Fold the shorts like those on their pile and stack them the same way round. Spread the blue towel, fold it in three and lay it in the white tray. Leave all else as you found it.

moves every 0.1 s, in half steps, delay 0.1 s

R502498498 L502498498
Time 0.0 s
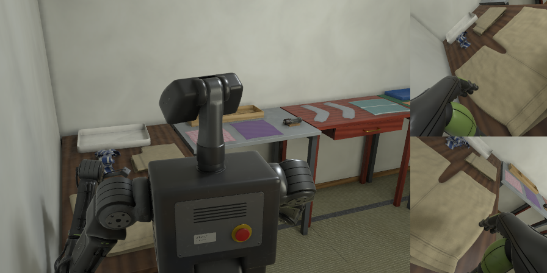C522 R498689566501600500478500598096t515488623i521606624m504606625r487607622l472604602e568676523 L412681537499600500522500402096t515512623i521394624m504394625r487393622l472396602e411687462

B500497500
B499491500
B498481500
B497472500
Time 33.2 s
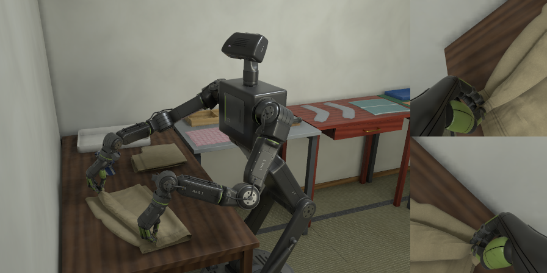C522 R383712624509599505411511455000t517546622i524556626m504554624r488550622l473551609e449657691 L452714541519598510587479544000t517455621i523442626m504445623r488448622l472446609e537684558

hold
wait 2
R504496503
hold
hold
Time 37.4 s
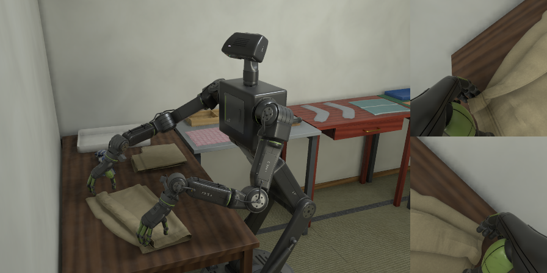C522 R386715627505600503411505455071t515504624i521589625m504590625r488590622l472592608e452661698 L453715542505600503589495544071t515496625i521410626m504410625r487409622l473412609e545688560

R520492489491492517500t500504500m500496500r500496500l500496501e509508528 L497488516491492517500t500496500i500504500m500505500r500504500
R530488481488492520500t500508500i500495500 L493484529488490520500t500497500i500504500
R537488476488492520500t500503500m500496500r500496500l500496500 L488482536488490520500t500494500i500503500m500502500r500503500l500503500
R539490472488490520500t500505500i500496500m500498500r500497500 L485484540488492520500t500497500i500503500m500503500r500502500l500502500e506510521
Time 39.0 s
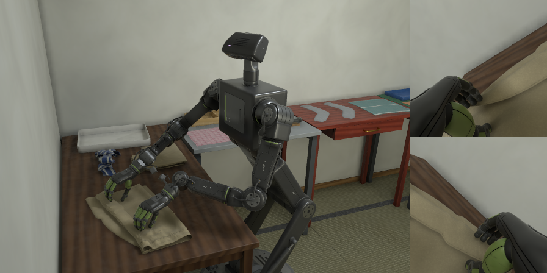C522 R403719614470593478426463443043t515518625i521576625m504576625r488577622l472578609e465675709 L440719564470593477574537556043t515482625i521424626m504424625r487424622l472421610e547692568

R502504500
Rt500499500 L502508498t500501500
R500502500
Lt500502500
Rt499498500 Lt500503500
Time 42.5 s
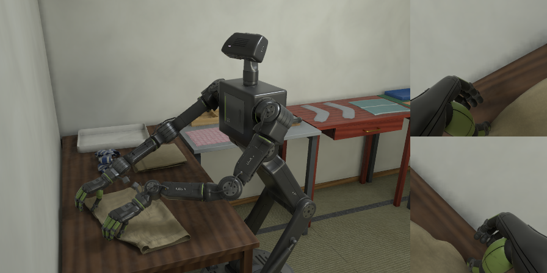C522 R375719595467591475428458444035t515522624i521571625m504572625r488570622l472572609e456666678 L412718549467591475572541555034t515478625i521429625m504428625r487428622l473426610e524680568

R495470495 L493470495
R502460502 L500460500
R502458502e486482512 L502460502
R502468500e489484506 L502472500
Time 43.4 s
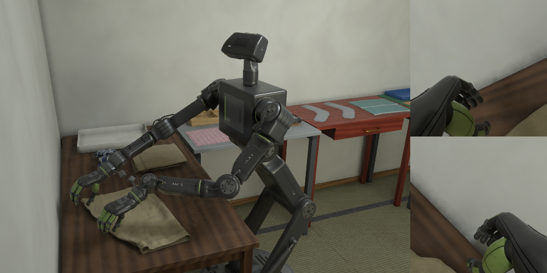C522 R373711593467591475428458444035t515522624i521572625m504572625r488572622l472574609e453661678 L410710547467591474572542555034t515478624i521429625m504429625r487428622l473426610e522678567

hold
L504498503
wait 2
R504496503502492498500t500499500i500501500r500501500 L503494505498514498500t500501500i500499500m500499500r500499500
R505494505504486499500t500498500i500502500m500501500r500502500l501502500 L507492509497528495500t500502500i500498500m500498500r500498500l500498500
R506488511506484499500 L512490514497534493500
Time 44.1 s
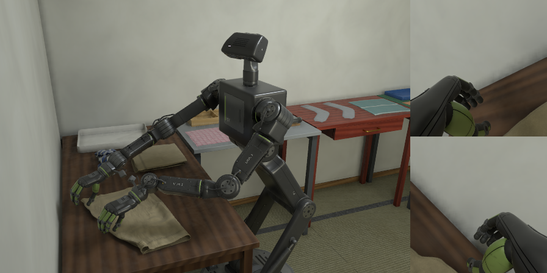C522 R374711593468591474429459443035t515522624i521572625m504572625r488573622l472574609e452660678 L410709548466591475575542552034t515478624i521428625m504428625r487428622l473426610e522678566

R512488514507484497500t500498500i500502500m500502500l500502500 L516488525497534491500t500502500i500498500m500498500r500498500
R513486520507482497500r500501500 L520486534497534491500e517490460
R514486525507482497500t500498500i500502500m500502500r500502500l500502500 L523484541497534493500t500502500i500498500m500498500r500498500l500498500e517488460
R516484527509484497500i500501500 L526482547497534493500r500499500
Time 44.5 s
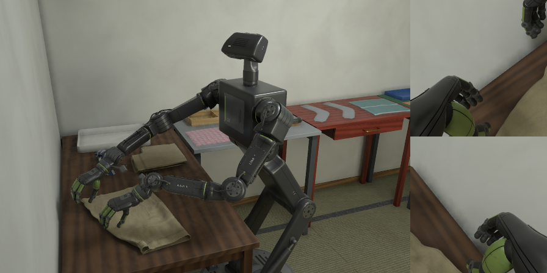C522 R375709596472593475436463432039t515520624i521574625m504574625r488574622l472576609e448654683 L413708554467592481587538530039t515480624i521426625m504426625r487425622l473424610e527677558

R520484528507484497500t500498500i500501500m500502500l500502500 L528480551497534491500t500502500i500498500m500498500r500499500
R521484530507482495500i500501500r500501500 L529480556497536491500m500499500r500499500
R521484530507482495500t500498500i500502500r500501500l500501500 L529480558497534491500t500502500m500499500r500498500l500498500
R523484528507482497500t500499500m500501500r500501500e493476529 L531482558497534491500i500499500
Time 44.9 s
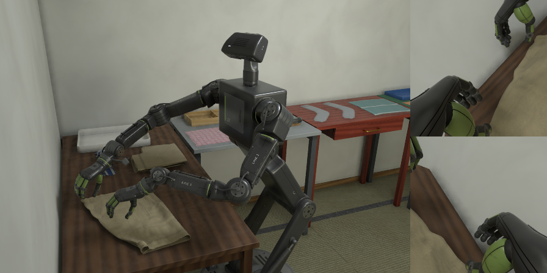C522 R378707603477595477445468423043t515518624i521576625m504576625r488576622l472579609e445648691 L419704565468594487594533505043t515482624i521424625m504424625r487424622l473422610e531675551

R523486528507482497500t500498500i500502500m500502500r500502500l500502500 L530484560497534491500t500502500i500498500m500498500r500498500l500498499
R522486526507484497500 L530486560499534494500
R522488524507484497500t500498500m500502500r500502500l500502500 L531488558499534492500t500502500m500498500r500498500l500498500
R521490522507482497500i500501500m500501500 L529488554497534491500i500499500r500499500
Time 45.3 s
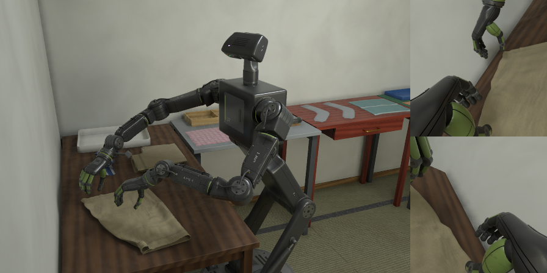C522 R382704609482596479455473415047t515516624i521578625m504578625r488578622l472580610e444644698 L425701578471595493594527480047t515484624i521422625m504422625r487422622l473420609e531672547

R521494518509482497500t500498500i500502500m500501500r500502500l500501500 L526492551497534491500t500502500i500498500m500499500r500499500
R522496516509484497500r500501500 L526496549497534491500m500499500r500499500
R522498514507484495500t500498500i500502500m500502500r500502500l500502500 L526498549497534493500t500502500i500498500m500498500r500498500l500499500
R522500514507484495500 L527500553497534493500
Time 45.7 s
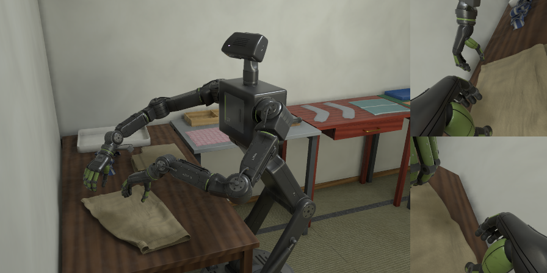C522 R386703613486598483465479409050t515514624i521579625m504579625r488580622l472582610e444643702 L431700590476597497588520456050t515486624i521420625m504421625r487420622l473418609e529668544

R524500514507482497500i500502500m500502500r500502500l500502500 L529502558497534491500i500499500m500498500r500498500l500498500
R526500515507482497500i500501500 L530502560497534491500i500499500m500499500
R526500515507484497500t501498500i500501500m500501500l500501500 L532506562497534491500t500502500i500498500m500499500l500498500
R526500513509484497500i500501500m500501500r500501500 L530506560497534491500m500499500r500499500
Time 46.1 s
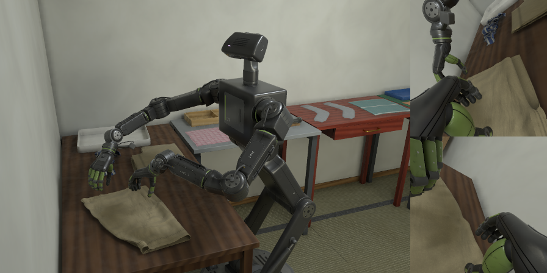C522 R391704617491599486477485404053t515513624i521581625m504581625r487582622l472584610e445644704 L436701602482598500574514435053t515487624i521419625m504419625r487418622l473416609e526666545

R526502513509482497500t500498500i500502500m500502500r500502500l500502500 L531506558497534491500t501502500i500498500m500498500r500498500l500499500
R524500512507482497500 L529506556497534493500l500499500
R523502510507484497500t500498500i500502500m500502500r500502500 L527508553497534493500t500502500i500498500m500498500r500498500l500498500
R521500510507484497500 L526506549497534491500i500499500l500499500
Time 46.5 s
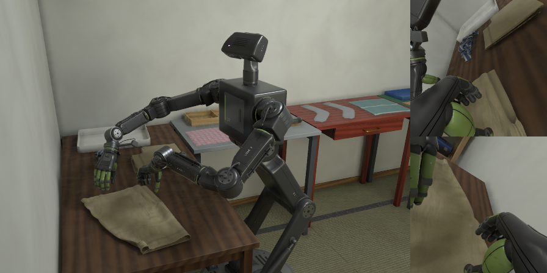C522 R396705620495599491490490401057t515511624i521583625m504583625r487583622l472586610e445644705 L443703615488599502556508418057t515489624i521417625m504417625r487417622l472414609e521665549

R519500507507484497500t500498500i500502500m500502500r500502500l501501500 L523504545497534491500t500502500i500498500m500498500r500498500l500499500
R517500507507484497500 L520504538497534491500i500499500
R515500505507482497500t500498500r500502500l500502500 L517504531497534493500t500502500i500498500r500498500l500498500
R512498502509482497500i500501500m500501500r500501500 L512502522497534493500i500499500m500499500
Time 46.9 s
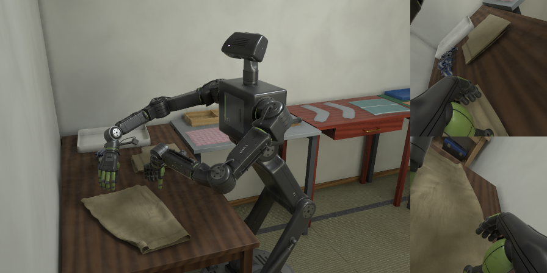C522 R400705622498600495502495400061t515509624i521585625m504585625r487585622l473587609e445644704 L447705625495600501533503406061t515491624i521415625m504415625r487415622l472413609e515663555

R508498499509484497500 L508500514497530491500e471482525
Re495492483 L505498505499518496500
Ll500499500
hold
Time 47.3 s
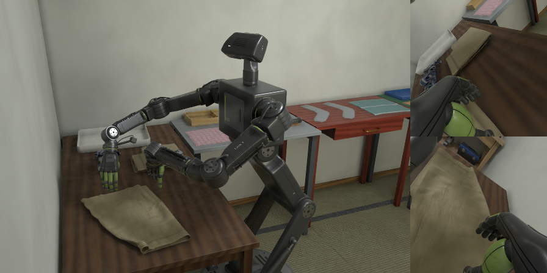C522 R401706622500600500512500401063t515508624i521586625m504586625r487586622l472589609e444643701 L449706629500600500513500401063t515492624i521414625m504414625r487413622l472411609e509660560

L502498498500500500500
hold
hold
hold
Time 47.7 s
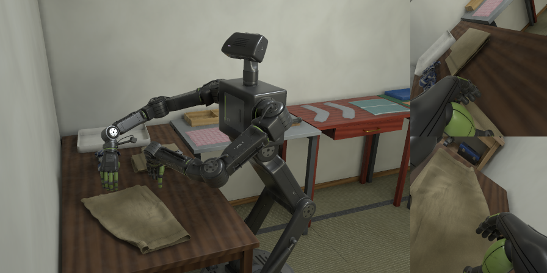C522 R401706623500600500512500401063t515508624i521586625m504586625r487586622l472589609e444642701 L449706629500600500512500401063t515492624i521414625m504414625r487413622l472411609e509660560

hold
R504498499
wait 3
B501498504
B502493516
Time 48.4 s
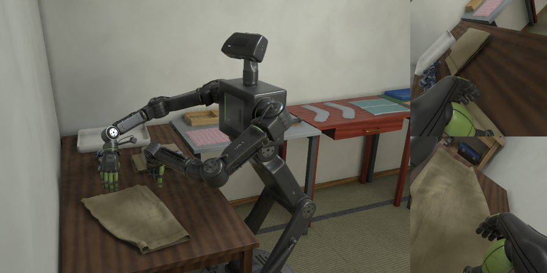C522 R401706622500600500512500401063t515508624i521586625m504586625r487586622l472589609e444643701 L449706629500600500512500401063t515492624i521414625m504414625r487413622l472411609e509660560

L502498500 B504487533
B506480549
B507476560
B508474566
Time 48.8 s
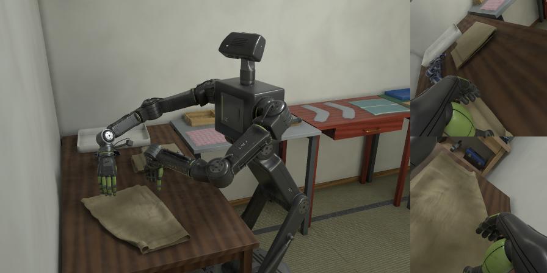C522 R400706610500600500523500403063t515508624i521586625m504586625r487586622l472589609e436643695 L447706622500600500523500403063t515492624i521414625m504414625r487413622l472411609e513660561

B508473566
B508475561
B506479552
B505485538
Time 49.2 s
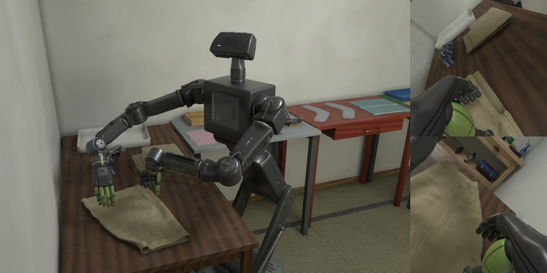C522 R401706590500600500541500409063t515508624i521586625m504586625r487586622l472589609e420643679 L445706611500600500542500409063t515492624i521414625m504414625r487413622l472411609e522660563

B502492520
hold
hold
hold
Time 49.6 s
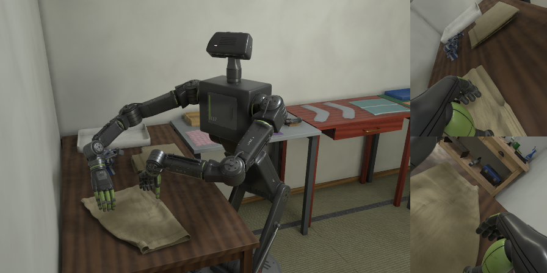C522 R403706584500600500546500411063t515508624i521586625m504586625r487586622l472589609e415642673 L445706607500600500546500411063t515492624i521414625m504414625r487413622l472411609e526660564

R502498500
hold
hold
hold
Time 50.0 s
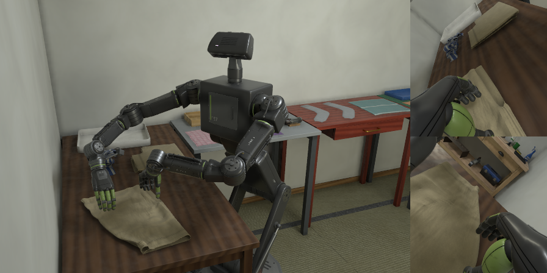C522 R403706584500600500546500411063t515508624i521586625m504586625r487586622l472589609e416643673 L445706607500600500546500411063t515492624i521414625m504414625r487413622l472411609e526660564

hold
hold
hold
R502506500 L502506500
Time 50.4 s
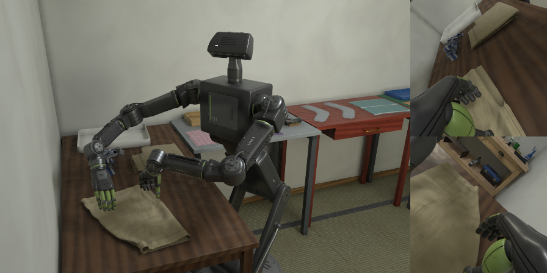C522 R403706584500600500546500411063t515508624i521586625m504586625r487586622l472589609e415643673 L445706607500600500546500411063t515492624i521414625m504414625r487413622l472411609e526660564

R502514500 L500514498
R502520498 L500520498
R502524498 L500522498
R502530498 L500528498
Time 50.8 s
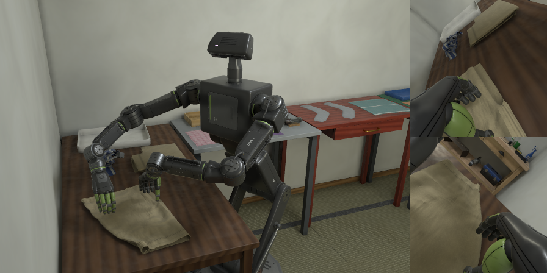C522 R403709584500600500546500411063t515508624i521586625m504586625r487586622l472589609e416644672 L445709607500600500546500411063t515492624i521414625m504414625r487413622l472411609e526661565

R502532498 L500530498
R502532498500498500500 L500530498
R502532500 L500530498500498500500
R502528498 L500528498
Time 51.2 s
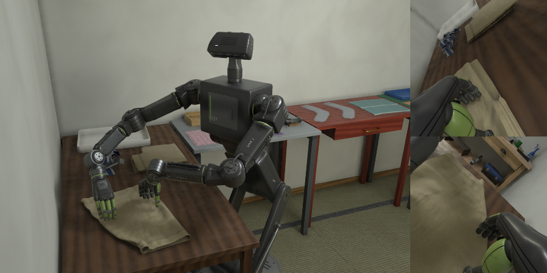C522 R403717584500600500547500412063t515508624i521586625m504586625r487586622l472589609e418648669 L444716606500600500546500411063t515492624i521414625m504414625r487413622l472411609e526664567

R502526498 L500524498
R504522499 L500520498
R502516500 L502516498
R502508500 L502508498
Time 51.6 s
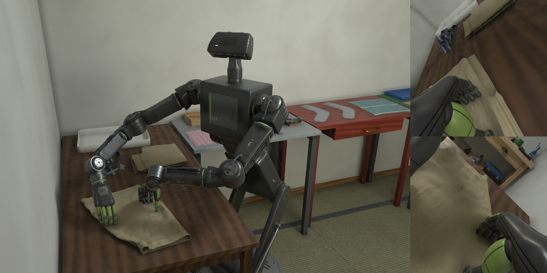C522 R402723583500600500547500412063t515508624i521586625m504586625r487586622l472589609e421651667 L444722606500600500547500412063t515492624i521414625m504414625r487413622l472411609e525666569

hold
hold
R502506502t500502500i500499500m500499500r500499500l500501499 L502506498502500500500t500496500i500502500m500501500r500506500l500507500
R502508502498500500500 L502508498504500503500t500492500i500504500m500502500
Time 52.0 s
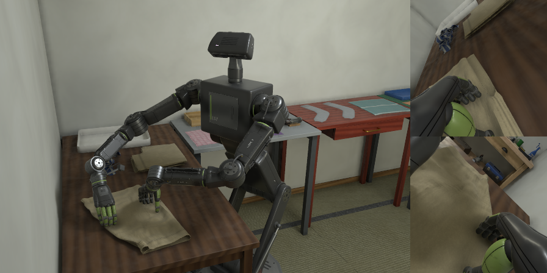C522 R402723583500600500547500412063t515507624i521585625m504586625r487586622l472589609e421652666 L444722606500600500547500412063t515493624i521414625m504414625r487414622l472411609e525666570

Rt500506500i500497500r500494500l500494500 Lt501483499i500508500m500504500r500505500
Rt500517499i500492500m500496500 Lt501473496i500513499m500507499r500503500
Rt501527497i499487499m500493499l500496499 Lt501474496i500512499m500508499r500503500l500502500
Rt501526496i499487499m500493499r500497500l500497499 Lt501485498i500509499m500507500r500507500l500506500
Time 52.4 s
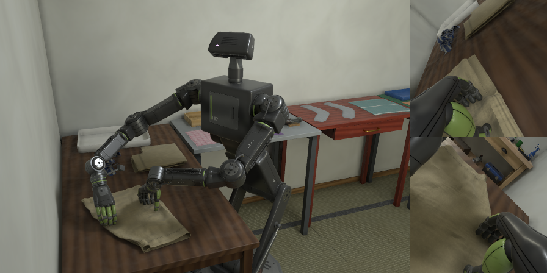C522 R402723583500600499547499412054t515513624i521581625m504583625r487581622l472582610e421652666 L444722606499600501547502412040t515477623i521424625m504420624r487420622l472418609e526667570

Rt501518497i500490499m500493500r500493500l500494500 Lt501496500i500504500r500505500l500505500
Rt500505499m500494500r500491500l500492500 Lt500507502i500499501m500499501r501500500l501500500
Rt500498502m500495501r500491500l500492500 Lt500515503i500493501m500496501r500495500l500495500
Rt500495502i500497500r500494500l500494500 Lt500517502i500492500m500495500r500494500l500494500
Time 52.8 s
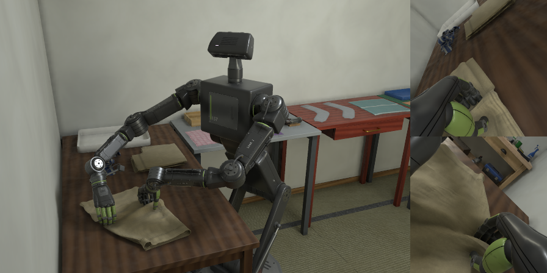C522 R402723583501600498547498412025t516533621i521572625m504574624r487573622l472575609e421652666 L443722606498600502547503412030t515471623i521427625m504424625r488424622l473422609e526667570

Rt500495502r500496500l500496500 Lt500517501i500492500m500495500
Rt499495501m500498500r500497500l500497500 Lt500516501i500494500
Rt499495501r500497500 Lt500514501i500496500m500498501
Rt499495501l500498500 Lt500512500
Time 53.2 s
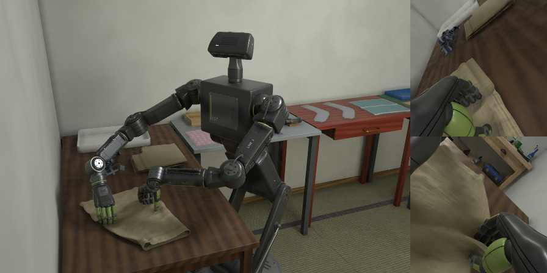C522 R403723583501600498547498412026t516530623i521571625m504572625r487567622l472569609e421652666 L443722606498600502547502412051t515485624i521419625m504419625r487419622l472417609e526667570

Rt500494501i500500501r500500499l501500500 Lt500498500i500501500r500505500l500505500
Rt500491502i500503501m500502501r500505500l500505500 Lt501487499i500506500m500503500
Rt500488501i500507500m500506500r500510500l500511500 Lt501477497i500511499m500505499
Rt499488501i500508500m500506500r500511500l500511500 Lt502471494i500514498m500507498
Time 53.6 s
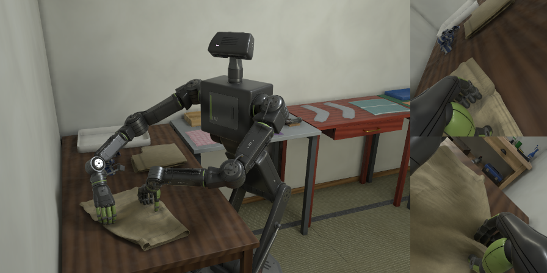C522 R403723583500600498547498412030t516527623i521571625m504572625r487570622l473572609e421652666 L444722606498600501547502412047t515482624i521421625m504419625r487423622l472421609e526667570

Rt499488501i500507500m500506500 Lt501482496m500506499r500503500l500503500
Rt499489501i500505500m500504500 Lt501495500i500506500m500505500r500505500l500505500
Rt500489501i500504500 Lt500504502i500502501r500506500l500506500
Rt500490500i500503500 Lt500506503r500505500l500505500
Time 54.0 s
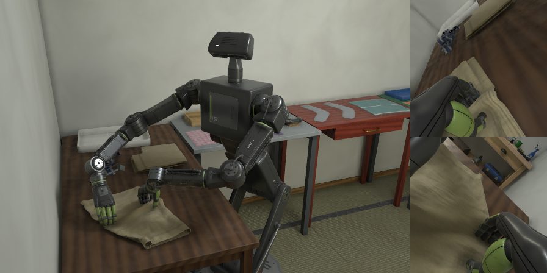C522 R402723583500600498547498412045t515519624i521578625m504579625r487579621l473580609e421652666 L443722606498600502547503412020t515463621i521430624m504426624r487428622l472426609e526667570

Rt500502500i500499500r500495500l500495500 Lt500506502m500501501r500502500l500502500
Rt501512499i500494500m500498500 Lt500509502i500497500m500499501r500498500l500498500
Rt502521497i500489499m500495500 Lt500514502i500494501m500498501r500494500l500494500
Rt502527494i500486498m500493499 Lt500515502i500493501m500497501r500493500l500493500
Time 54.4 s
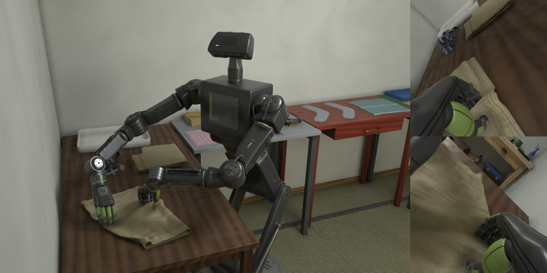C522 R402723583500600499547499412041t515521624i521577625m504579625r487575622l473576609e421652666 L443722606498600502547503412026t515469623i521430625m504427625r487429622l472427609e526667570

Rt501516496i500490498m500494499r500498500l500498500 Lt500515501
Rt500504500i500495500m500496500r500495500l500495500 Lt500513501i500495500m500497500
Rt499496502r500494500l500495500 Lt500512501
Rt499494503i500499501l500496500 Lt500510501
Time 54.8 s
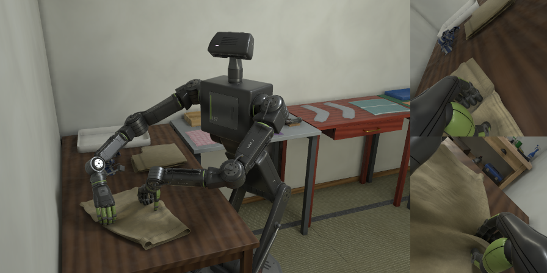C522 R403723583501600498547498412018t516538621i521569624m504572624r487571622l473572609e421652666 L443722606498600502547502412041t515480624i521424625m504424625r487423622l472421609e526667570

Rt499494502r500498500 Lt500499501i500502500m500501500r500506500l500506500
Rt499491502i500502500m500501501r500502500l500502500 Lt501489499i500507500m500504500
Rt499487502i500504500m500502501r500505500l500506500 Lt502479496i500511498m500506499
Rt500487502i500505501r500506500l500506500 Lt502476494i500512498m500507499r500502500
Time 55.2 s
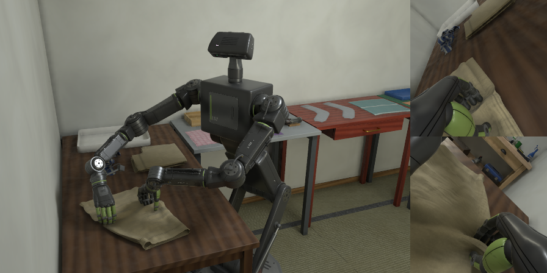C522 R403723583501600498547498412024t515532623i521569625m504572625r487569622l472571609e421652666 L443722606498600501547502412036t515477624i521427625m504425625r487429622l472427609e526667570

Rt500487502i500505501m500502501 Lt501487497i500508498r500503500l500503500
Rt500488501i500505500 Lt500499501i500503500r500504500l500504500
Rt500489501i500504500m500502500 Lt500505502m500502500r500505500l500505500
Rt500490501 Lt500506502i500500501
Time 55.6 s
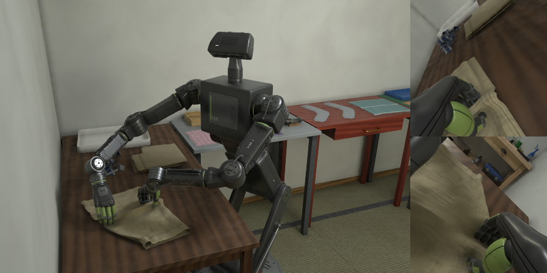C522 R402723583500600498547498412036t515523624i521573625m504573625r487574622l472576609e421652666 L443722606498600502547503412015t516463621i521434624m504430624r487432622l472430610e526667570

Rt500501500i500499500m500499500r500494500l500494500 Lt500506502m500501501
Rt500510499i500495500m500496500 Lt500508502i500497501m500499501r500497500l500498500
Rt501518497i500491499m500494499 Lt500511502i500495501m500498501r500494500l500494500
Rt502521495i500490498m500494499 Lt500512502i500494501m500497501r500493500l501493500
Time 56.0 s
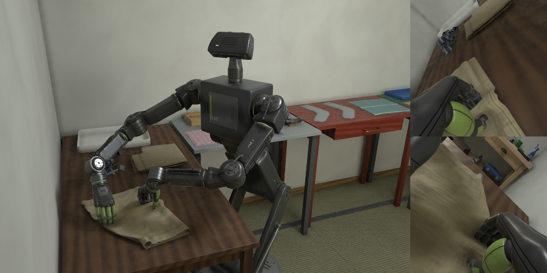C522 R402723583500600499547499412032t515525624i521572625m504572625r487569622l472571609e421652666 L443722606498600502547503412020t515468623i521434625m504431625r487433622l472431610e526667570

Rt501512497r500497500l500498500 Lt499511502i500494501
Rt500502500i500496500m500497500r500496500l500497500 Lt499510501i500495500
Rt499497501i500498500m500498500l500497500 Lt499510501i501496500m500498500
Rt499496502i500499501r500497500l500497500 Lt500510501i501496500
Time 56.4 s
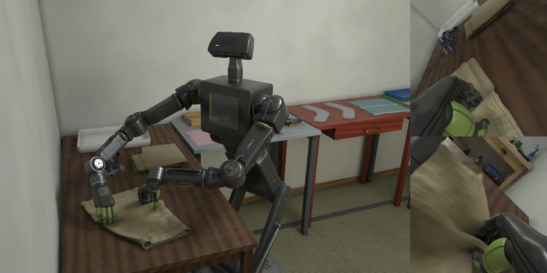C522 R402723583501600498547498412016t516537622i521567625m504568624r487566622l472568609e421652666 L443722606498600502547502412031t515475624i521429625m504429625r487427622l473426610e526667570

Rt499496501r500499500l500499500 Lt500499501i500501500m500501500r500506500l500506500
Rt499494501i500501500m500500501r500502500l500502500 Lt501489498i500506499m500504499
Rt499491502i500502500m500502501r500505500l500505500 Lt502480495i499511498m500506499
Rt499491502i500503501r500505500l500505500 Lt502476493i499512497m500507498
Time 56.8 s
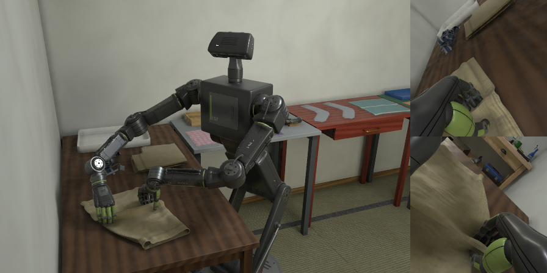C522 R402723583501600498547498412020t515532623i521567625m504568625r487566622l472568609e421652666 L444722606498600501547502412025t515471623i521431625m504430625r487432622l473431610e526667570

Rt500491502i500503501 Lt501487496i500508498m500505499r500502500l500502500
Rt500491502i500503501m500502501 Lt500498500i500504500m500503500r500503500l500503500
Rt500496501i500501500m500501500r500496500l500496500 Lt500502501i500502500r500503500l500503500
Rt500496501i501500500m500499500r500498500l500498500 Lt500503502r500503500l500503500
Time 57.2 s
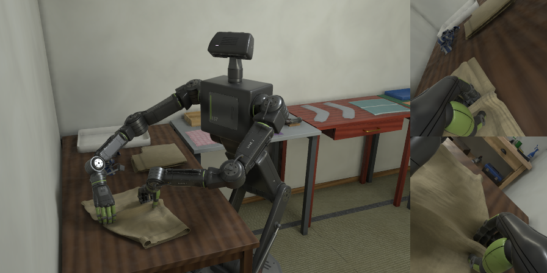C522 R402723583500600498547498412026t515528624i521568625m504569625r487570622l472572609e421652666 L443722606498600502547503412010t516460621i521436624m504434624r487435622l473433610e526667570

Rt500497501r500496500l500496500 Lt500501501i500502500m500502500r500503500
Rt501508498i500495499m500498499r500496500l500496500 Lt501499500i500503500l500502500
Rt501518495i499490498m500495499
Rt502524492i499487496m500494498 Lt500501501i500502500r500502499
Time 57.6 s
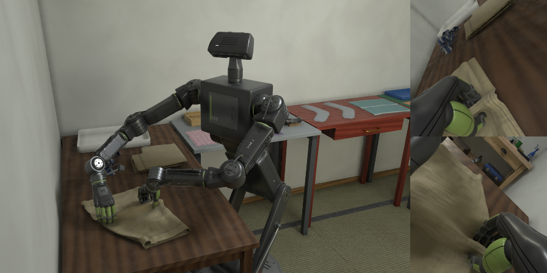C522 R402723583500600498547498412021t515531623i521566625m504567624r487564622l472566610e421652666 L443722606498600502547503412011t516462622i521437624m504435624r487438622l473436610e526667570

Rt502517494m500495499r500498500l501498500 Lt500502501i500501500l500501500
Rt501514495i500489497m500495499r500498500l501498500 Lt500501501
Rr500497500l500498500 Lt501494498i500505499m500503500r500501500
Rt501515494i499488497m500495499l500498500 Lt502487495i500509497m500505499
Rt502517493i499486496m500493499r500497500l500498500 Lt502481492i500513496m501507498l500501500
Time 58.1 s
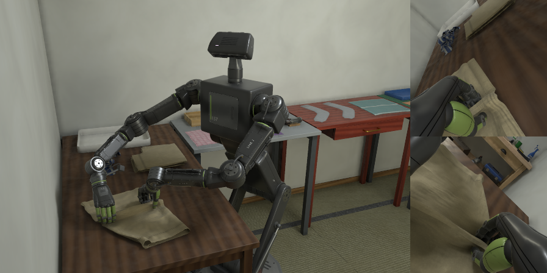C522 R402723583501600498547498412008t517541621i521563625m504564624r487562622l473563610e421652666 L443722606498600502547503412010t516462622i521437625m504436624r487439621l473437610e526667570

Rt502517492i499485495m500493498l500498500 Lt502481492m501507498r500502500
R501506504t502518492i500485495m500493498r500497499l500498500 Li499513496
Ri500484495 Lt502481492i499514496m500506498l500501500
Rm500493498r500497499 Lm500507498r500502500l500502500
Rt501519492l500499500 Li500515495r500503500
Ri499484494m501492497r501497500l500498500 Lt503480491m500508498l500502500
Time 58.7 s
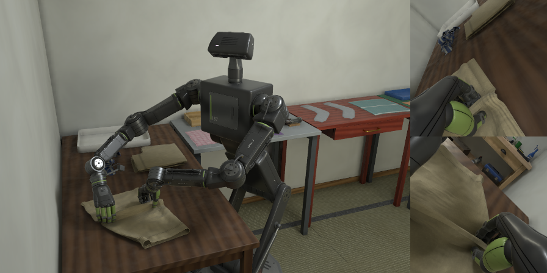C522 R403723583501600498547498412006t517542621i521562625m504562625r487560622l472560610e421652666 L443722606498600502547503412006t516459622i521438625m504439624r487440622l472440610e526667570

Rt501520491
Ri499483494r500497500 L505506497498500498500i499515495r500503499
Rm500492497r500497499 Lt502479491
hold
Li499516494l500501500
Lm500508497r501503499
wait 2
R501498504 L504498499t503478490m501508497
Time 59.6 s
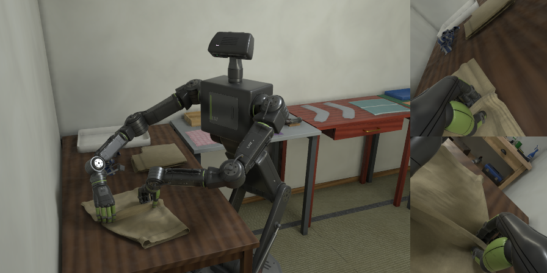C522 R403723583501600498547498412005t517542622i520562625m504562625r487558622l472558610e421652666 L443722606499600502547502412005t516459622i521438625m503439625r487442622l472442610e526667570

R501488504 L506486499
R501476504502500500500 L504474499
R502464502l500499500 L504464499
R502454500e487474504 L504458501
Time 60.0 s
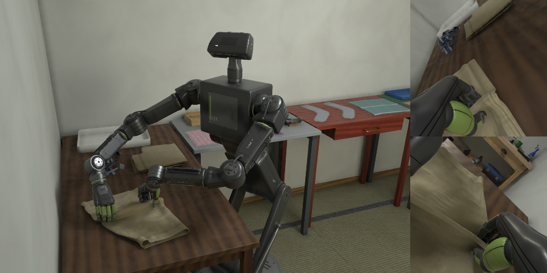C522 R402721583501600499547499412005t517542622i520562625m504561625r487558622l472558610e420651668 L444720606499600501547502412005t516459622i521438625m504440625r487442622l472442610e526666569

R504450501r500498500 L504454503
R504450501t501520491 L504450501
R502450500i500482494 L502448500
R502448500 L504448501e490474486
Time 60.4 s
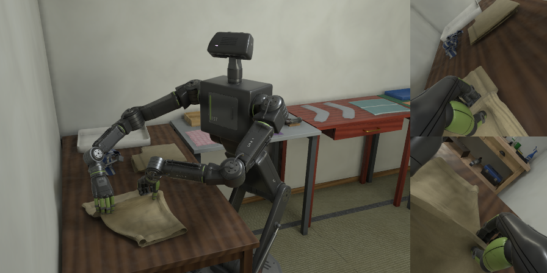C522 R402711584501600499547499412004t517542622i520562625m504561625r487557622l472557610e417646670 L444710606499600501547502412005t516459622i521438625m504440625r487442622l472442610e526663566

R502446500m500492497r500498499 L504446501498500500500
R504446501502500500500t501521490l500499500 L504448501
R502446500i499482493r501497499 L502448500
R502450500 L502450500
